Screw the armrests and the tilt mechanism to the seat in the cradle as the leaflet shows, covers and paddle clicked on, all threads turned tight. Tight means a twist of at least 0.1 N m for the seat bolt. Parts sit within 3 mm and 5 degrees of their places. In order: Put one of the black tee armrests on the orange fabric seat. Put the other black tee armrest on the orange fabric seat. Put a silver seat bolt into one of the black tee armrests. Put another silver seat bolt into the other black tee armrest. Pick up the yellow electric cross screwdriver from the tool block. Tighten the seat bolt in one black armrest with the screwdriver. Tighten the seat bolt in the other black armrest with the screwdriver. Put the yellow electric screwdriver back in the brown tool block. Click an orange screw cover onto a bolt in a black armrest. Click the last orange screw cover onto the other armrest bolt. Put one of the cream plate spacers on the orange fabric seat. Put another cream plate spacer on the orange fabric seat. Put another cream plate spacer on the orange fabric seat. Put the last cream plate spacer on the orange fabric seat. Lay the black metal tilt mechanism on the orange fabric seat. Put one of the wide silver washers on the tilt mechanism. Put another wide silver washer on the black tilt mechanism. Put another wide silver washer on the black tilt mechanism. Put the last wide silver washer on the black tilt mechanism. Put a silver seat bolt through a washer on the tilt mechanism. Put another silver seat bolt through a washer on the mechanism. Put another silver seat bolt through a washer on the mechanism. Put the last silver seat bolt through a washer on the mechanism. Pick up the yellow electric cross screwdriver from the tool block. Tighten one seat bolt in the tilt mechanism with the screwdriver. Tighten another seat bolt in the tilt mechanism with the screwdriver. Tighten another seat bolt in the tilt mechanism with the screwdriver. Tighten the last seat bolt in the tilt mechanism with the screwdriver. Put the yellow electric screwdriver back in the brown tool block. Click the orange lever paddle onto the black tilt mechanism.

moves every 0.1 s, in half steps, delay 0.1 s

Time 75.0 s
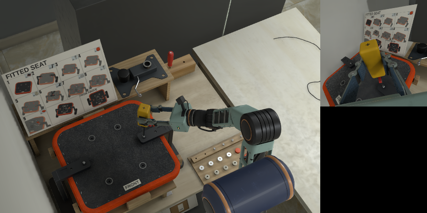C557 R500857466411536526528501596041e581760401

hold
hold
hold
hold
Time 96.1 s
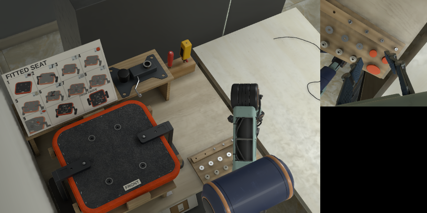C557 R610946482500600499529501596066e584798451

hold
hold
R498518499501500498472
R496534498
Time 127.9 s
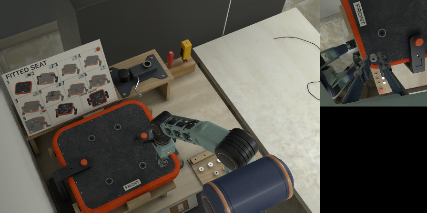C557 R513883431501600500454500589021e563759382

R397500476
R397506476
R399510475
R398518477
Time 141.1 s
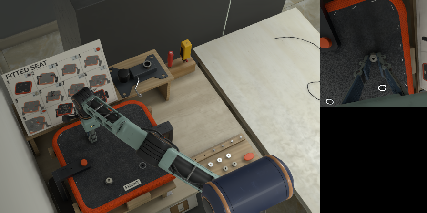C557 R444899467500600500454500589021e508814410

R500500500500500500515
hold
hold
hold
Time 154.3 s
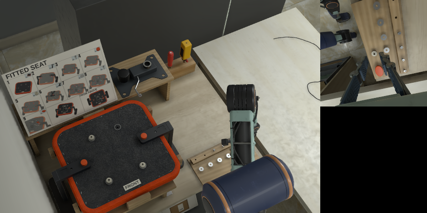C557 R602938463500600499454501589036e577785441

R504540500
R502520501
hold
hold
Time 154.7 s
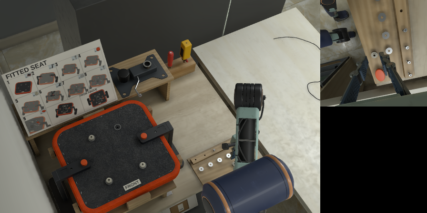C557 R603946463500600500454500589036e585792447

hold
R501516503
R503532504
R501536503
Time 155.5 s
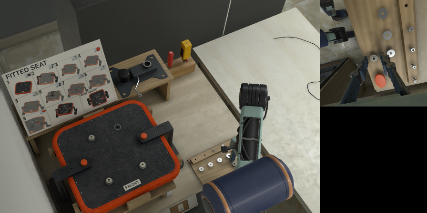C557 R604954464500600500454500589036e591798451

R500500500
hold
hold
R500500500500500500476
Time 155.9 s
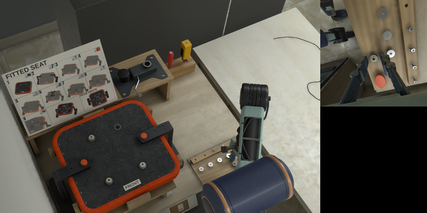C557 R604954464500600500454500589036e591798451

hold
hold
hold
hold
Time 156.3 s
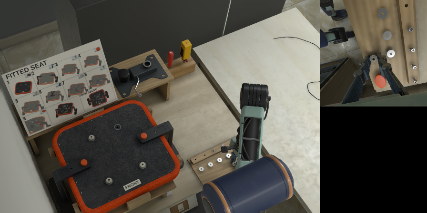C557 R604954464500600500454500589021e591798451

hold
hold
hold
R500482500
R497460501
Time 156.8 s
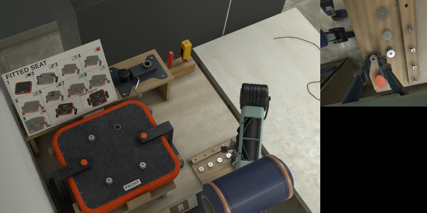C557 R604953464500600500454500589021e591798451

R493434501
R488414503
R476402504
R463400504
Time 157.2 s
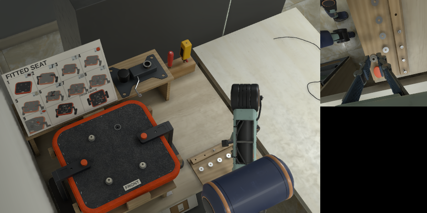C557 R602937464500600501454499589021e581788443

R451404506
R443408509
R433418511
R423422513
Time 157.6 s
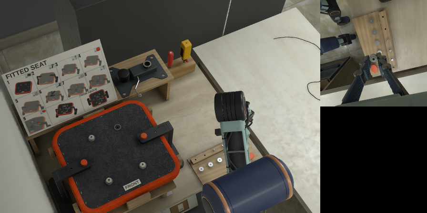C557 R590917466500600501454499589021e565775427

R417430512
R412436514
R406442516
R404448517e468494456
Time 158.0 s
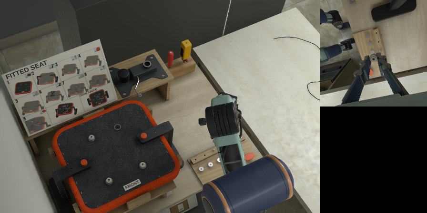C557 R572901468500600500454500589021e557769411

R401454518
R397458516
R397464516
R396470515
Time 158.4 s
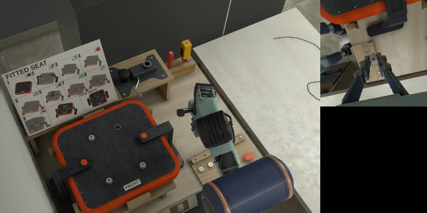C557 R550891471500600500454500589021e550768403

R396474515
R393478516
R393482516
R393486516
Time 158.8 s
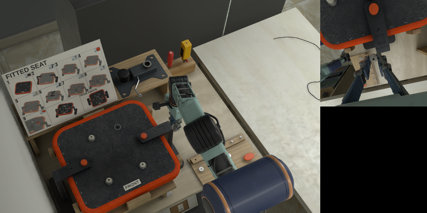C557 R527886474500600499454501589021e542771401

R393490516502498501500
R393494516
R391498515e448544511
R391504515
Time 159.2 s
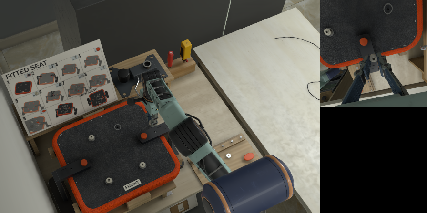C557 R504884478501600500453501589021e532778402

R393512516
R397520516
R414534513
R436544510
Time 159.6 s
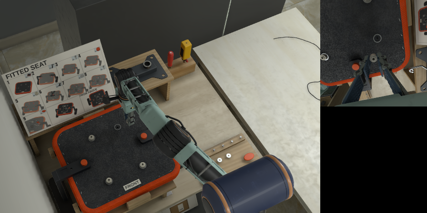C557 R480887481501600500453501588021e521791407

R463542507
R487532505
R497518501
hold
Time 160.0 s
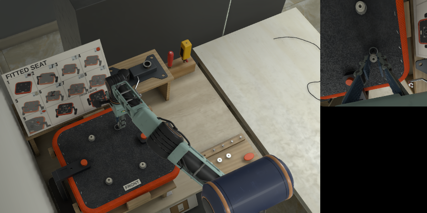C557 R473895482500600500454500589021e516799410

R500500500
hold
R500500500
R490504498
R481506493
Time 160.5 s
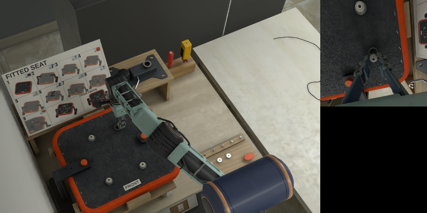C557 R473895482500600500454500589021e516799410

R485508495
R494508499
R500510500
R500510500
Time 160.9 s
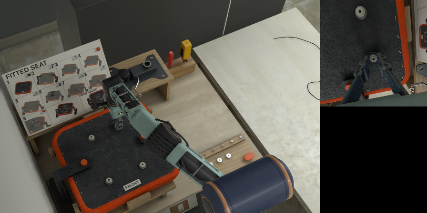C557 R470897481500600500453500589021e515801410

R500510500
R500508500
R500506500
hold
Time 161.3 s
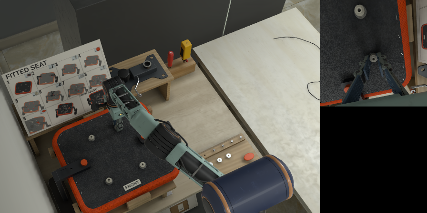C557 R470899481500600500454500589021e515802411

hold
R500502500500500500515
hold
hold
hold
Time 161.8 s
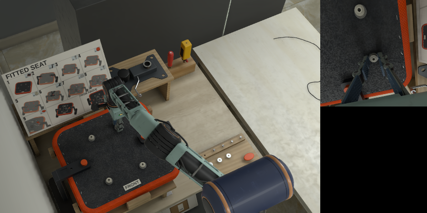C557 R471899481500600500454500589032e515802411

hold
hold
R499478502499504502540
R501458503498508504540
R506446511497518507540
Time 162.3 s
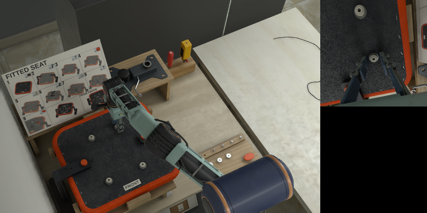C557 R470898481500600500455500589038e515801411

R509444522496528509540
R516450536495532511540
R520456547497534512540
R523466555497534512540
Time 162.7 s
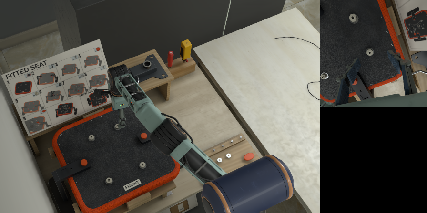C557 R472886486493600498472500596090e520797413

R524472558499534513500
R526482558499534513500e516504527
R525484560500534513500
R525490560500532513500
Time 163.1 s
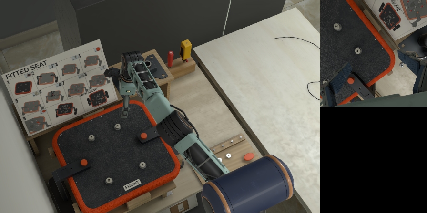C557 R478879499483599499498500600130e524797420

R527492561503534512500
R526496563503534512500
R526498563505532513500
R527502564506532511500
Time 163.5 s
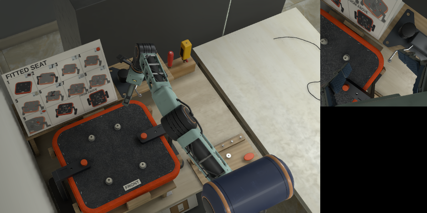C557 R483877512475597506524501597130e528798426

R526502563506534511500
R524506562507534512500
R527508564508534511500
R528512562508534511500
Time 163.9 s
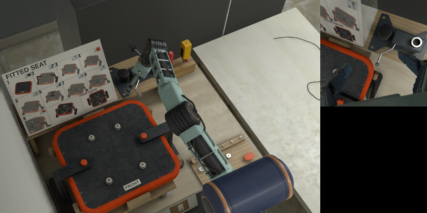C557 R488878526469594516548501588130e531800431

R526514563509534509500
R527520561509534509500
R523522559511534510500
R525530556512534508500
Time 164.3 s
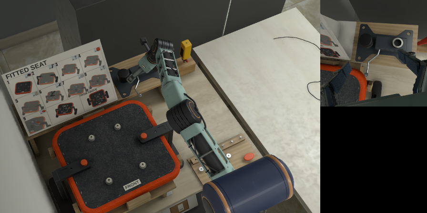C557 R494881540468590530569500572130e532803435

R521536550510532507500e484530506
R516542536510528507500
R509540524509524504500
R506534511507516503500
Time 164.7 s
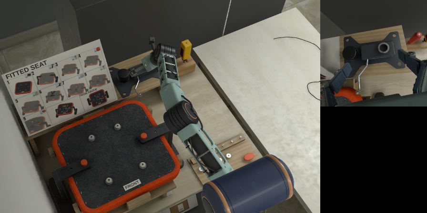C557 R499889551472586543584501554130e530809436

R500530504504508502500
R500518500
R498504499
hold
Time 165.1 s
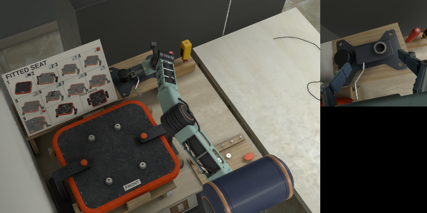C557 R500895553474584548588500547130e528812436

hold
hold
hold
R503518499
R506534501500502500500
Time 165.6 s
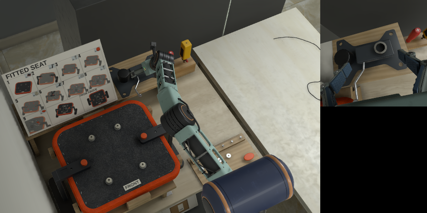C557 R500895553474584548588500547130e528811436

R505536503
R501526503
R498520504
R497518505
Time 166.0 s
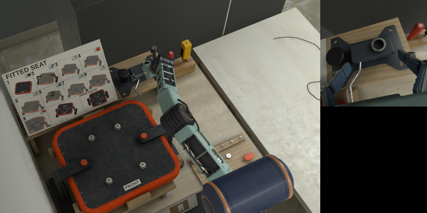C557 R500902553475584548589500546130e528814437

R497520507
R497520507
R497518507
R496516509
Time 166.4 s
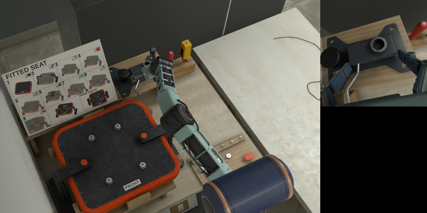C557 R500907555475584548589500546130e528818439

R497512507
R497508505
hold
R500502500
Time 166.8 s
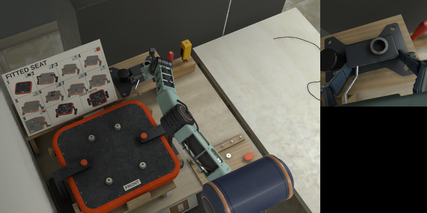C557 R499909556475584548589500546130e528821441

hold
hold
R500500500500500500481
hold
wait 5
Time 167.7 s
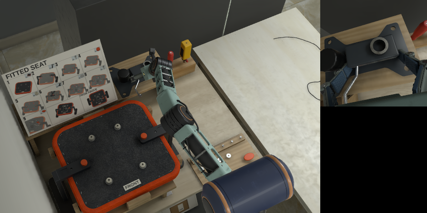C557 R499909556475584548589500546125e528821441

hold
hold
hold
R503488499
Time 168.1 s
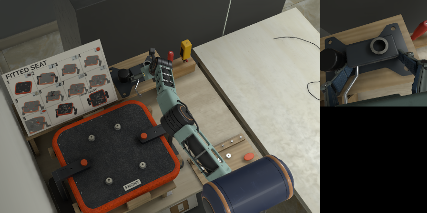C557 R499909556475584548589500546124e528821441

R505470498
R515440492
R522410486504500502500
R534396465505498504500
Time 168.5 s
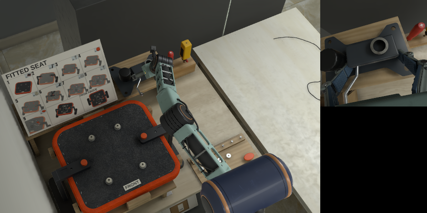C557 R501903555477585547589499546124e528817439

R544406448503494504500e514406456
R552434427500488504500e526406455
R554462413500484504500e539406454
R551476405500482504500e553408454
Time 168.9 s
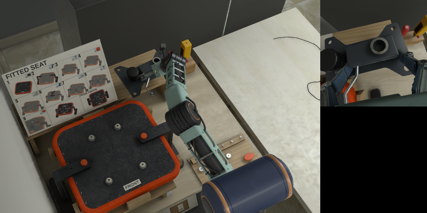C557 R512888542473584546585499552124e531798430

R547476400498482504500
R534476394498480504500
R516480395498476504500
R500484416498472504500
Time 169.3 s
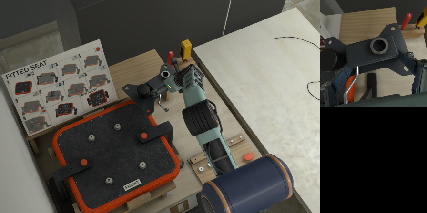C557 R521885520466584542576499565124e543780419

R489488435498466504500
R482488449498464504500
R476488449498464504500
R471490449500464504500
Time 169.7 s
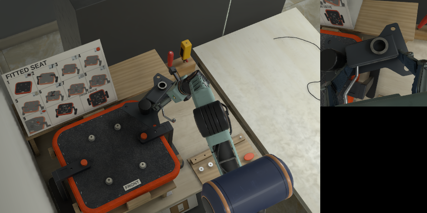C557 R518884506457585531556499583124e550773414

R465490448500462504500
R461490451498464504500
R457492451498464504500
R454492452498462504500
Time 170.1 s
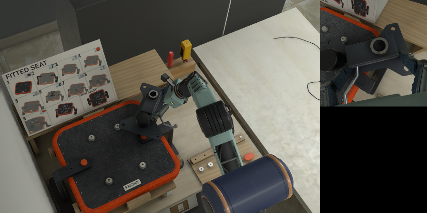C557 R510884495450585517530499595124e552772413

R459494452496464503500
R459494452496464505500e486508507
R457492451497464505500e484510506
R459492452498464504500e489508506
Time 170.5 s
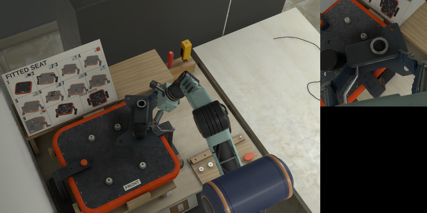C557 R500884485447584501501500600124e549773414

R459492452497464501500e490510506
R459494452496464503500
R459494452496466503500
R461496455496466503500
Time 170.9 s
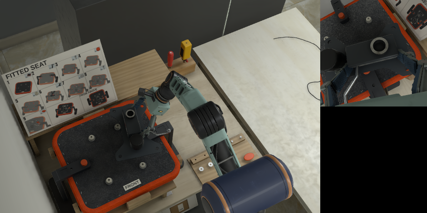C557 R491884474449585486473500596124e546775414

R467500462496470503500
R472512469496480503500
R477522478497490501500
R483526483497496501500
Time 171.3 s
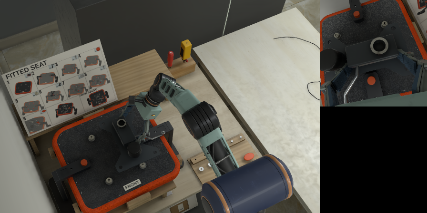C557 R483887467452584476455500589124e543778416

R490522493
R499510497
hold
hold
